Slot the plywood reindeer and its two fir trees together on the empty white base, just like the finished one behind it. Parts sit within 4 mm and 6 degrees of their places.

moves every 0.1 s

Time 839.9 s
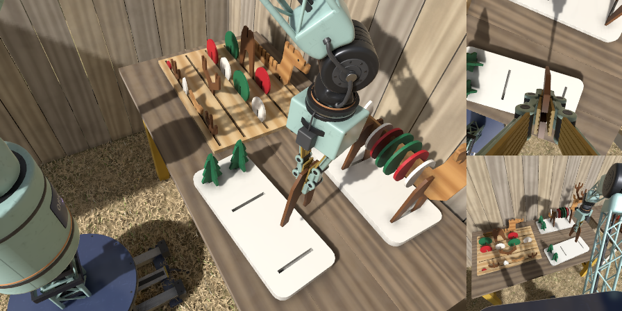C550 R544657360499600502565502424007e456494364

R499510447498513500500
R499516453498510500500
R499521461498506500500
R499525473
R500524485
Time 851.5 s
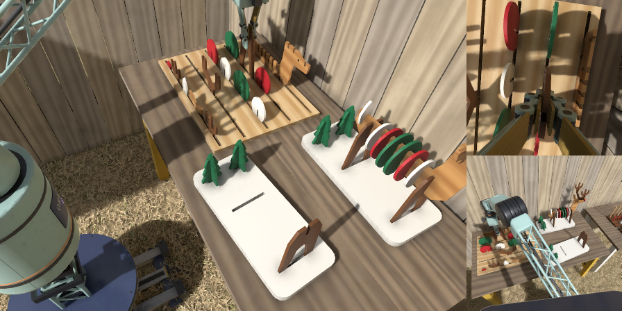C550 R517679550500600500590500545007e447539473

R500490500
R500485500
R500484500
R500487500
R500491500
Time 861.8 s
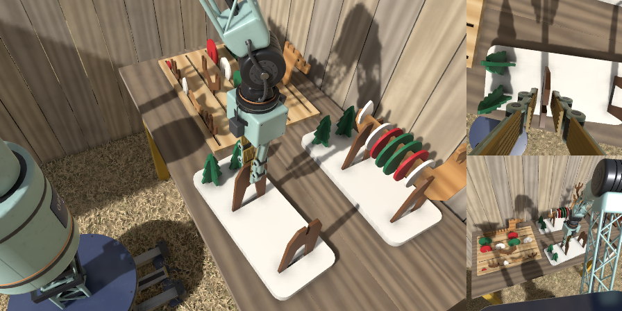C550 R514672384501600500555500416028e449489377

R500465500
R500468500
R500474500
R501474502
R502472506
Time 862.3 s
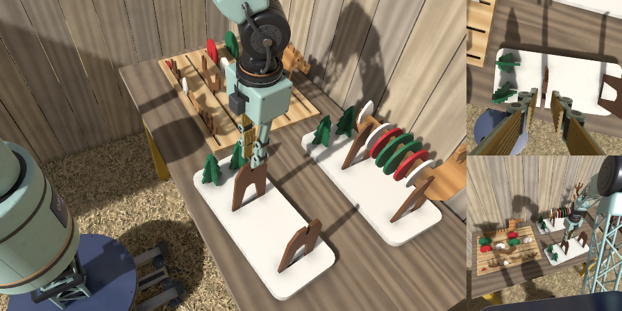C550 R514656384501600500555500416028e438481376

R503470516500498501500
R506472527500496501500
R508477539500492500500
R510484548500489500500
R512491555500487500500
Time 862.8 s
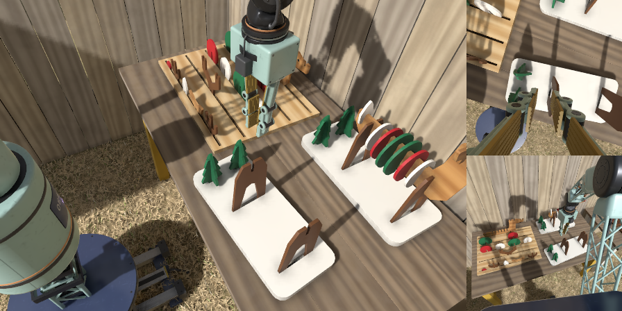C550 R517642400501600500563499423028e431478383

R513495557501486501500
R512499557501485500500
R512501557501484500500
R511502557502484500500
R513502556502484500500
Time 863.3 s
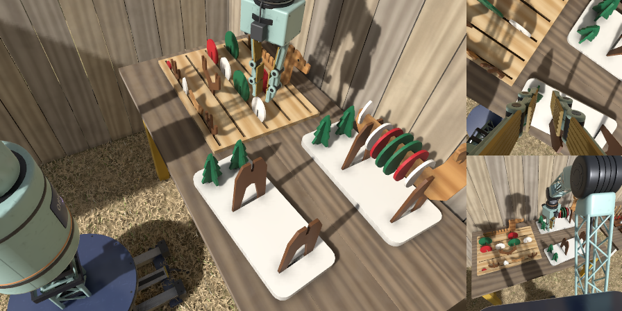C550 R523641430500600499582499443028e436483399

R512502556502483500500
R512502557502482499500
R512503557502483499500
R512502556502483499503
R513503556502483500500
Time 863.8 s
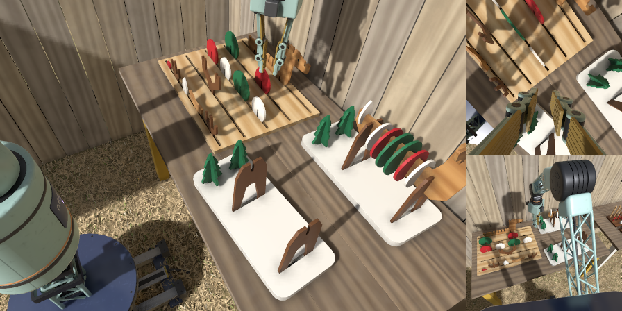C550 R529641460500600499596500470028e442492415

R512502556502482499500
R512502557502482499500
R512502557502483499500
R513503557502483499500
R513503556502483499500
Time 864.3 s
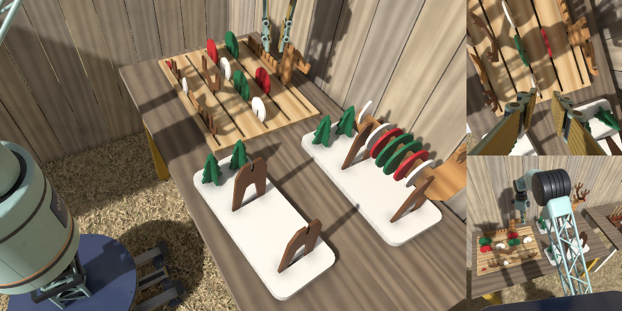C550 R534642486499600499600501499031e448504432

R513502557502484499500
R513503557502484499500
R512503557502485499500
R512504556502486499500
R513507556502486499500
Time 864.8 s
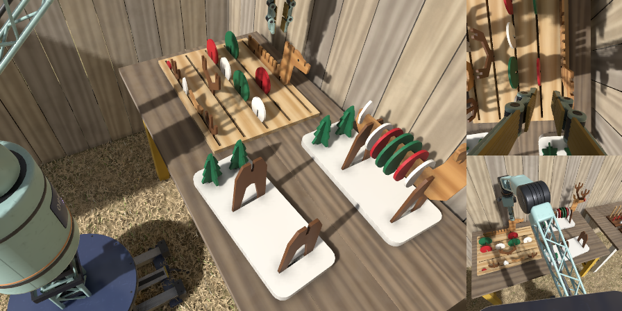C550 R541643519499600499595501530031e454522450

R513512555502487499500
R512518550502490499500
R510523542502494499500
R507526530502497499500
R505527519
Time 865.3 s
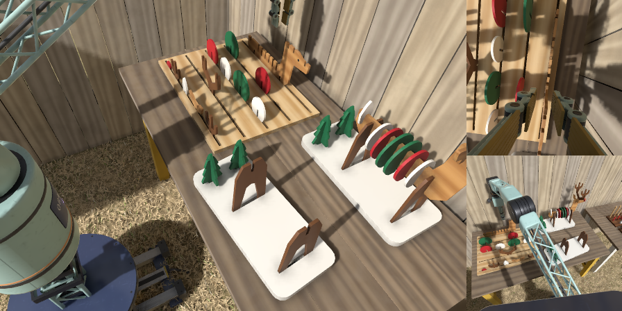C550 R545650542499600499590502544031e460547466

R503521508
R502515502
R501507499501500499500
hold
hold
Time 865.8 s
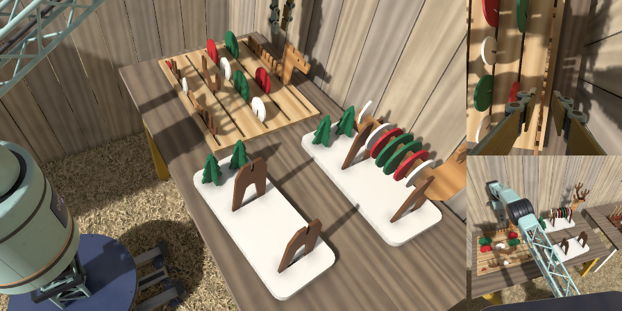C550 R546659545500600500589500545031e461550467

hold
R500507500
R500515500
R500527500
R500535500
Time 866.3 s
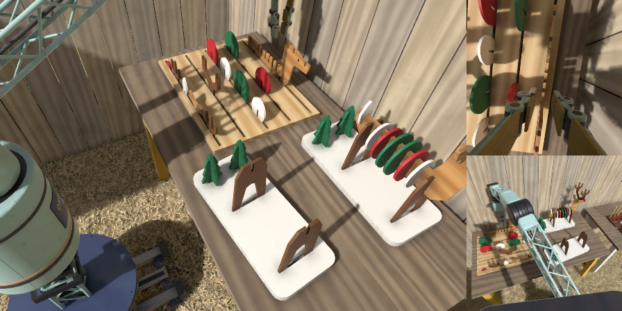C550 R546664545500600500589500545031e461552468

R500546500
R500553500
R501555500
R500553500
R500546500
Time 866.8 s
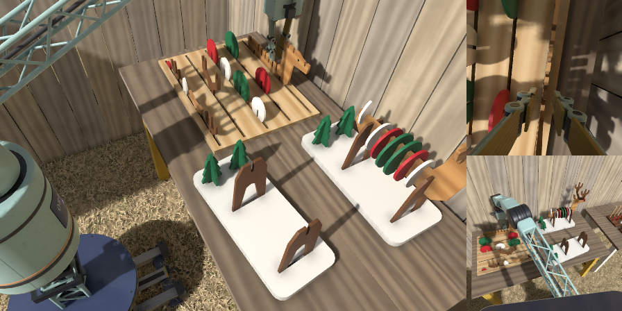C550 R546691545499600499589501545031e465565471

R500537500
R500526500
R500517500
R500506501
R500502500
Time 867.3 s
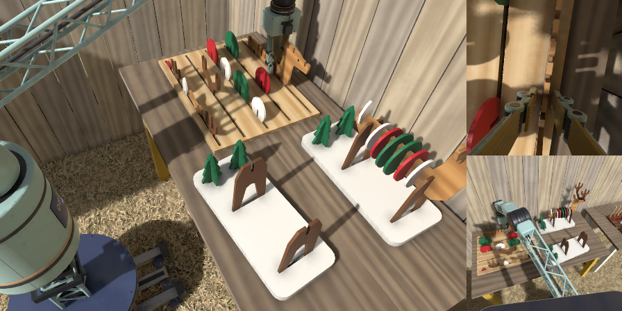C550 R546703545500600500589500545031e467571473

hold
R500500500500500500469
hold
R500500500
hold
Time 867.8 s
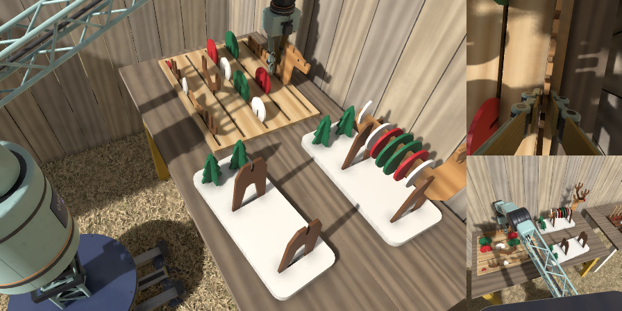C550 R546704545500600500589500545016e466571473

hold
hold
R500499500
R500495500
R500489500
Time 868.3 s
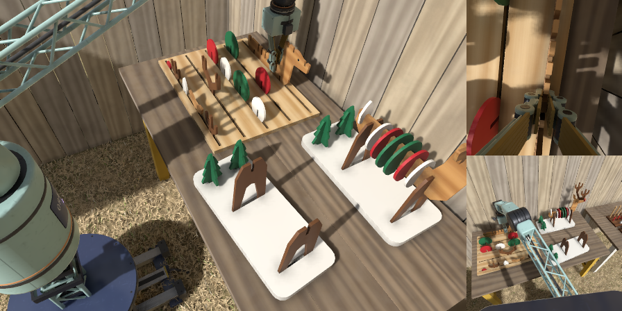C550 R546703545500600500589500545007e466571472

R500485500
R500483500
R500487500
R500491500
R500496500
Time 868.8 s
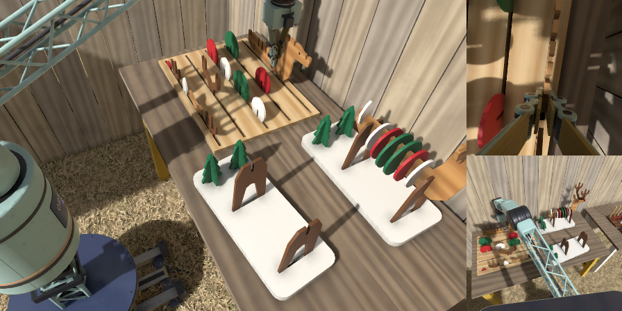C550 R546696545500600500589500545007e465567472

R500498500
hold
hold
R500492499
R500483498
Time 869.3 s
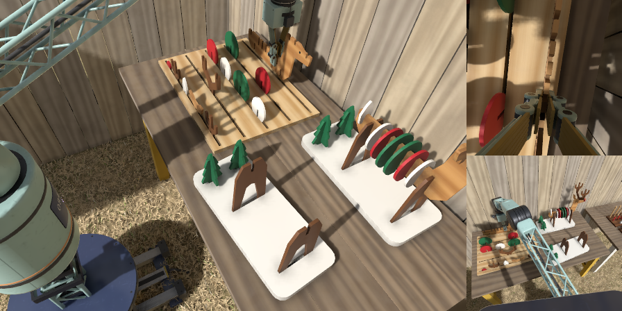C550 R546695545500600500589500545007e465566471

R499473492
R499468485
R499466473
R498467463
R497471455500499501500
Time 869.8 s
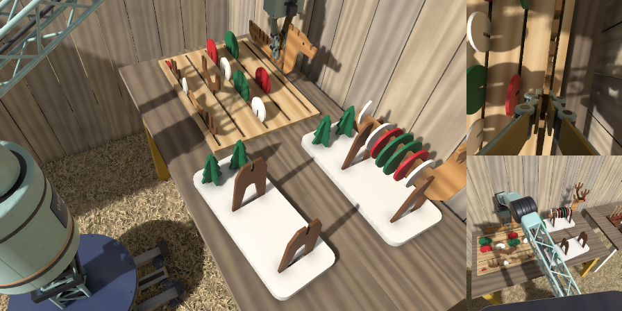C550 R545679532501600501589499545007e463548463

R497475450
R497481447
R497484446498499501500
R497485446
R497487445498499501500
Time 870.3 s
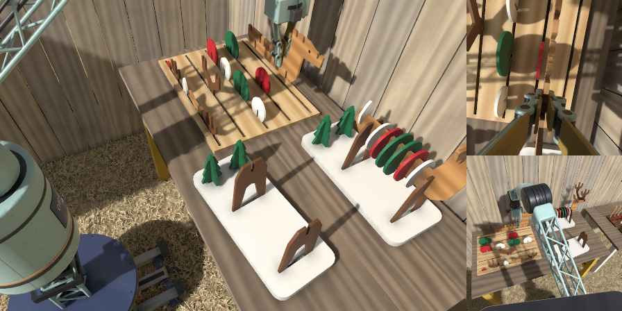C550 R544669504501600502588498547007e460526446

R497488445
R497487445498499502500
R497487446
R497487446498499501500
R497487445
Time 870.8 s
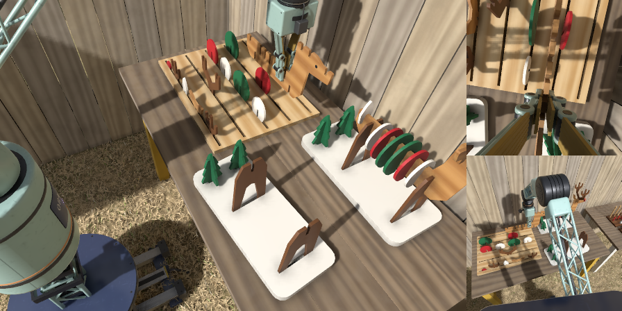C550 R543663475501600501588499548007e458512429

R497487445498499501500
R497488445498498501500
R498488445
R497487445
R497487446499499501500
